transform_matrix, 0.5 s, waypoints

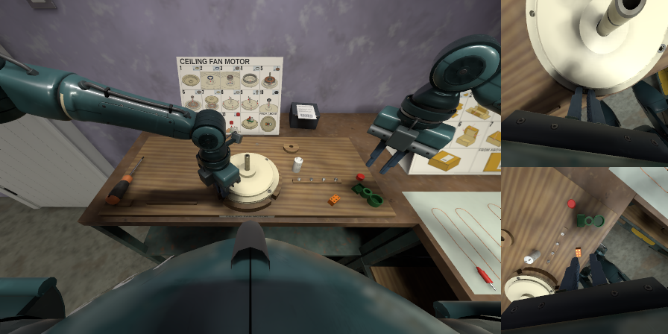R 373 -299 177, 0 0 -100, -72 -70 0, 20. L 376 79 65, 1 0 -100, -71 -71 -1, 10. Base. Head 0 48. Camera 108 0 464, 67 0 -74, 0 -100 0
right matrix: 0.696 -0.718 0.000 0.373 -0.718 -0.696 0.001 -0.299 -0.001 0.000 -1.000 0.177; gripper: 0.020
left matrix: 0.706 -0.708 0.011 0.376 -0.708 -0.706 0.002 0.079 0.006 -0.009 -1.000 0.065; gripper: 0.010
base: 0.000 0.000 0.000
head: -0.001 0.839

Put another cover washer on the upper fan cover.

right matrix: 0.696 -0.718 -0.001 0.373 -0.718 -0.696 0.000 -0.299 -0.001 0.001 -1.000 0.177
left matrix: 0.706 -0.708 0.011 0.376 -0.708 -0.706 0.003 0.080 0.006 -0.009 -1.000 0.070; gripper: 0.020
head: -0.002 0.837
